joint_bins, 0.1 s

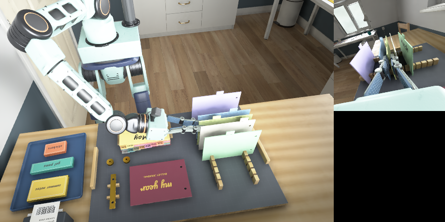R joints 27 76 42 97 56 41 31, 524 318 127, 3 97 -26, 100 -4 0, 11. Torso joints 396. Base. Camera 1020 153 745, -69 8 -72, 16 99 -5

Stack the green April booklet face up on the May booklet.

128 128 128 128 128 128 128 0 128 128 128 128
